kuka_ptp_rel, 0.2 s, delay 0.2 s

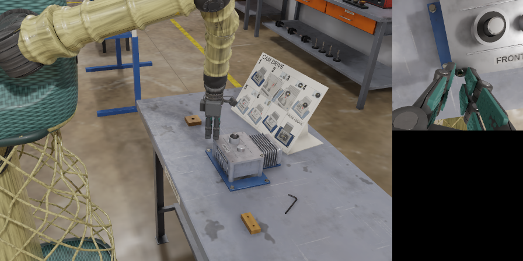R joints 114 20 35 111 -80 -41 -83, 655 -88 977, 0 0 -100, -38 -93 0, 19. Torso joints 844. Base. Camera 260 -1306 1757, 22 83 -52, 97 -25 3

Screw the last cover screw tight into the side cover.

PTP_REL {A1 -0.77, A2 1.45, A3 1.11, A4 -0.01, A5 -1.05, A6 -1.30, A7 -21.28}
